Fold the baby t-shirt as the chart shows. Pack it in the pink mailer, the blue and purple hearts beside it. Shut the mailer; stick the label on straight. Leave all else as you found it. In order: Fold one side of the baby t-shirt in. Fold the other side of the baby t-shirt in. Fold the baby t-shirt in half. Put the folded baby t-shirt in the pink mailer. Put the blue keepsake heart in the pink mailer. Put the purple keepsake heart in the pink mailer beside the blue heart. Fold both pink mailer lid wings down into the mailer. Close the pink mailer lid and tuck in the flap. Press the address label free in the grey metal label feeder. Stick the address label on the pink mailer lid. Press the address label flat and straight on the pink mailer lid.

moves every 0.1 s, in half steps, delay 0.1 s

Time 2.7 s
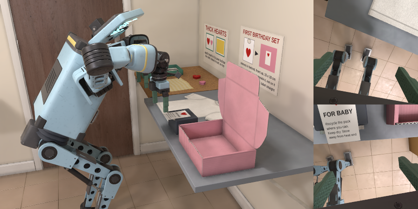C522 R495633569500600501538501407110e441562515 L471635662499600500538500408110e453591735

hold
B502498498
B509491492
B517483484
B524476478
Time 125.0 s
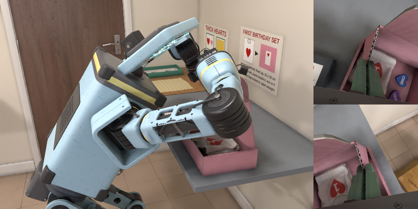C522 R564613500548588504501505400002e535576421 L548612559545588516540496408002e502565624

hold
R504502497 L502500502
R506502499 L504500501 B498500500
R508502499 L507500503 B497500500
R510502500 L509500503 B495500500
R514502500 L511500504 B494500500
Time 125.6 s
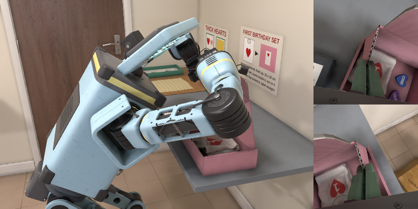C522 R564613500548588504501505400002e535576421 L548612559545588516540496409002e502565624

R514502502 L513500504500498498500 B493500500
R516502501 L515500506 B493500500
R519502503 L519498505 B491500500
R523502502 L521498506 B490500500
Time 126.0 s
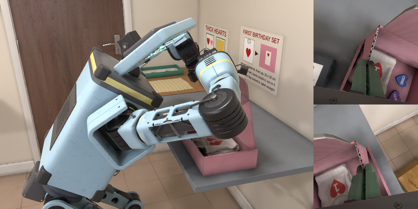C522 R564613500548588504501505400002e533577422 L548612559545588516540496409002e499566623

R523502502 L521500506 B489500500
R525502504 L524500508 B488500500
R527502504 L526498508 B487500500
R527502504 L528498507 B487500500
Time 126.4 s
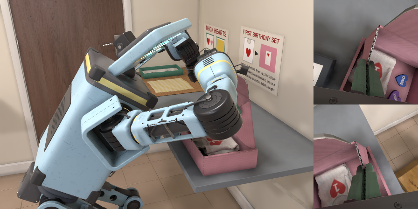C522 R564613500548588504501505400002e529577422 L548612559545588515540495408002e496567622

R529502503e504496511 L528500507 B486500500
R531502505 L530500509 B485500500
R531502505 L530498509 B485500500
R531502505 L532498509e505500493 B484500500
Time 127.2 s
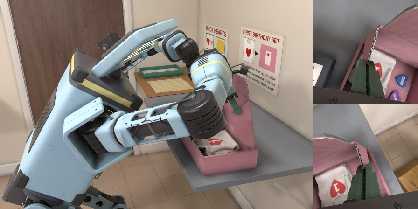C522 R564613500548588504500505400002e519578424 L548612559545588515540495409002e485569617

R533500504 L532498509 B483500500
R533500504 L534498508 B484500500
R534502506 L534500510 B484500500
R531502505 L532500509502498498500 B484500500
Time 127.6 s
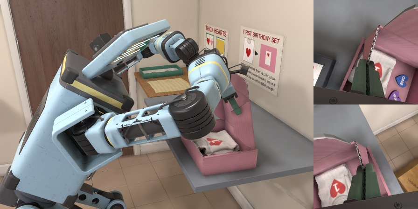C522 R564613500548588504500505400002e514578426 L548612559545588515540495408002e480571613

R531500505 L530498509 B484500500
R529500505 L530498509 B485500500
R529502505e505496517 L530500509 B486500500
R529502505500502502500e505496517 L528500509 B486500500
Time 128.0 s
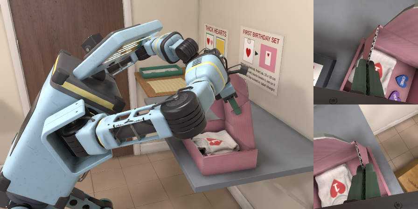C522 R564613500549587504500505400002e509579427 L548612559545588516540496408002e475573609

R527500504e505496517 L526498508 B487500500
R525500504e504500513 L526498508 B487500500
R523502502 L523500506 B488500500
R521502503 L521500506 B490500500
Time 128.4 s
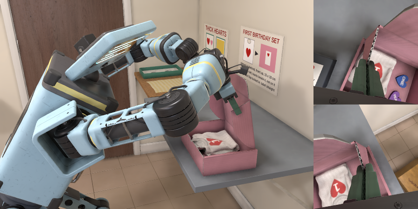C522 R564613500548588504500505400002e504578429 L548612559545588516540496408002e471574606

R519500503 L519500507 B491500500
R517502503 L519500507 B492500500
R514500502 L515498506 B493500500
R512500500 L513498504 B494500500
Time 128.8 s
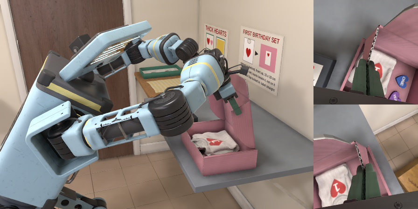C522 R564613500548588504500505400002e501579431 L548612559545588516540496408002e468575603

R510500500 L511498504 B495500500
R508502501 L507500503 B496500500
L505500503 B497500500
R504500497
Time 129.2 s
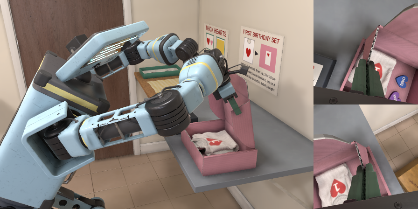C522 R564613500548588504500505400002e499579432 L547612559545588516540496408002e467575601

R502500498 L502498502
hold
hold
hold
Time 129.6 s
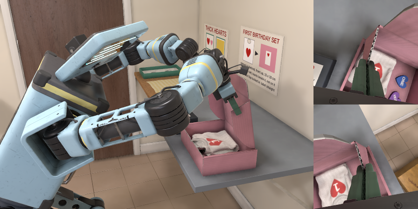C522 R564613500548588504500505400002e499579432 L548612559545588516540496408002e466576601

R489506498503500491500 L489506498501500492500
R481512495503500483500 L481512495504500485500
R477514494503500481500 L477514494503500481500
R479514494503502483500 L477516494503500483500
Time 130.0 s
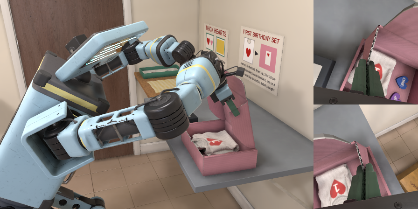C522 R562614500554584506501506400002e498580428 L546613559551585517539495408002e465576604

R481518495503502483500 L477518496503500483500
R481518495505502481500 L479518495503500481500
R481518493503500481500 L481518495503500483500
R481518495503500483500 L481518495501500484500
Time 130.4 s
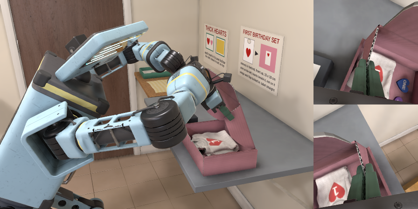C522 R557617499565576508502509400002e496583421 L541617558562576519538492408002e463576610

R483520495503502483500 L481520495501500484500e494500511
R483522495503502481500 L481520495503500483500
R485522494503502483500 L481522495501500484500
R485524494503502483500e495508485 L483522497501500484500
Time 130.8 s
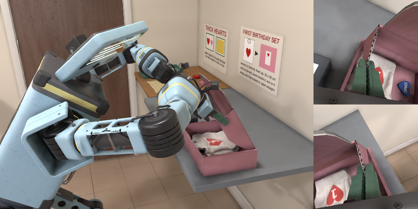C522 R553621498575565510504511401002e495586416 L537621557572565522537490408002e462576612

R485524494503502483500e498514488 L485524496501500484500
R487524494503502483500e501520492 L485522496501500484500
R489526496503502483500e501518494 L485524496501500484500
R489526496503502483500e503524495 L485524496501500484500
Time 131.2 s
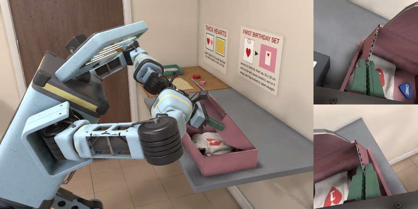C522 R549626497584554512506514401002e495590413 L533626556581554523535487407002e463579613

R489526496503502483500e506528497 L487524496501500484500
R491528495503502483500e506526499 L489526496501500484500
R491530495503502483500e507526503 L487528498503502481500
R491530495503502483500 L487526498503502481500
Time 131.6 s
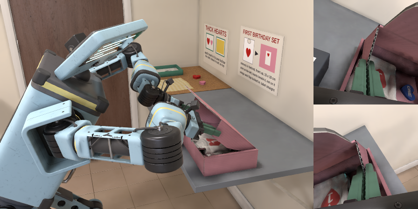C522 R546631496590541514508516402002e495595412 L531632555587542525534485407002e465582611

R493526497503502483500 L491524497501500484500
R495528497503502483500 L493524497501500484500e512518488
R495530497503502481500 L493526497501502482500e512524488
R495528497503502483500 L493526497501502484500e512524486
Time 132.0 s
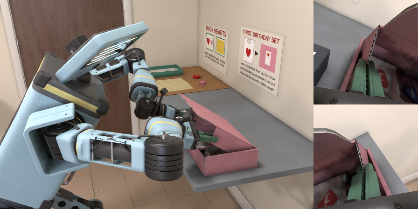C522 R544637496595528515510518402002e496601413 L529638555592528526532484407002e468588608

R498518498 L494516499500502490500
R502508498500502498500 L498504498
hold
hold
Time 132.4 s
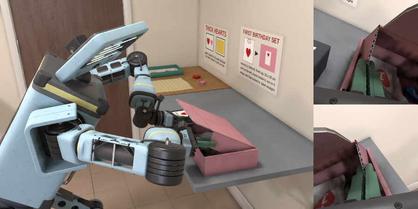C522 R543640496597519516512519403002e497605414 L528641555594520526530483406002e469592606

L498500500498500500515
L498500502498500500532
hold
R502502500 L500498500
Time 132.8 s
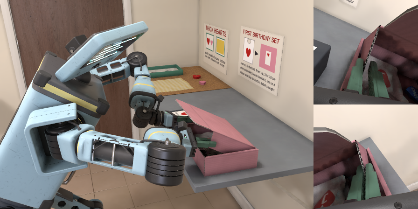C522 R543640495597519516512519403002e497605414 L527641555594520527530482406018e469592606

hold
R502502500500502502500 L498500500
L483500497
L468498493
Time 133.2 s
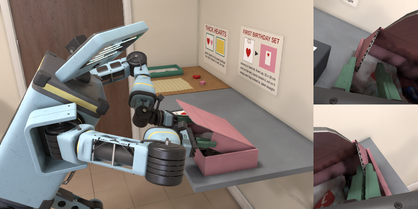C522 R543640495597519515512519403002e497605414 L527641555594520526530482406034e469592607

L456498489e503498493
L449496486502502502500e504496485
L453496488513506506500e502486486
L463494488524508510500e501476484
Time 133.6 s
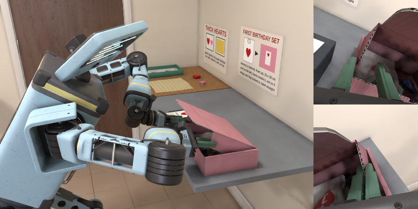C522 R543640496597519515512519402002e497605414 L518640553595520526529483406034e470591605

L469490487530510511500e500470486
L471490485530512511500e499466480
L473490486531512513500
L477486486531512513500
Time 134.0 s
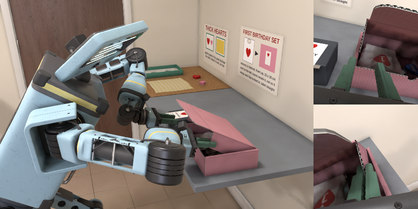C522 R543640496597519515512519402002e497605414 L510638550595523522522505403034e469585602

L479488485531512513500
L485484484530512511500e491460481
L489482484530512511500e489456482
L493482483531512513500e487460482
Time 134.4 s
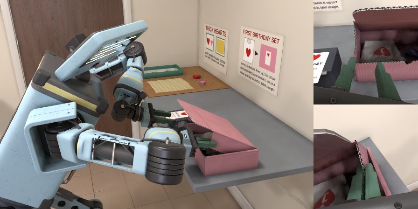C522 R543640495597519515511519402002e497605414 L506635547594527519511529405034e468577598

L495480481533512513500e487460482
L496478476533514513500e484460480
L498474474531514513500e480456479
L497472472531512513500e488474488
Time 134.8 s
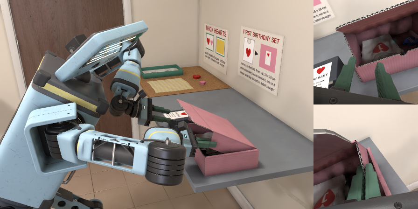C522 R543640495597519515511519402002e497605414 L504631542593532517498552415034e465568594

L499472472533512513500e495490495
L501474471533514513500e500498498
L504474473533514513500e500498498
L504474475533512513500e496490490
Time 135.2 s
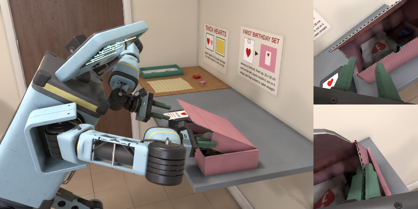C522 R543640495597519515511519402002e497605414 L504624536591537516484570431034e463564592

L506474475531512513500e496490489
L508476474530512511500e503500491
L508478474530514511500e507510493
L510478476530514511500e507510493
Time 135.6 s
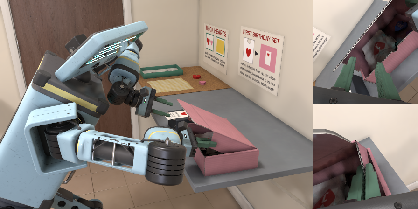C522 R543640495597519515511519402002e497605414 L505619530589542517470582451034e463563590

L512478478530512511500e508510488
L512478478530512511500e510512486
L514478477528512511500e509514484
L515480479528510511500e509512484
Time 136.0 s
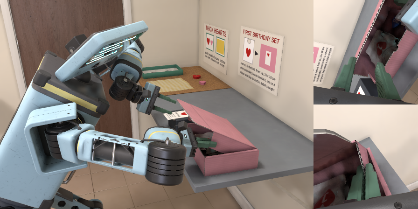C522 R543640495597519515511519402002e497605414 L508614525587546519458587475034e465565588

L508488486517506507500e506508489
Le501502496
hold
hold
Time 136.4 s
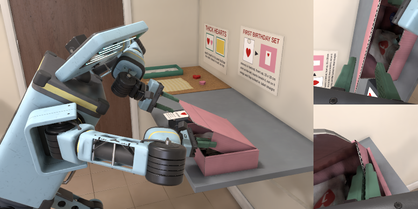C522 R543640495597519515511519402002e497605414 L509611522585549520453587489034e466567585

L519510505500502498497
L536520510
L540522509500502500497
L536520508500502500494
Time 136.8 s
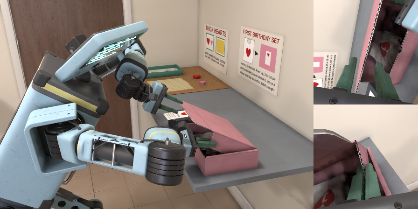C522 R543640495597519515511519402002e497605414 L514614523585548520453588489028e467569586

L530516507
L523512506502502498497
L517508503
L511506502
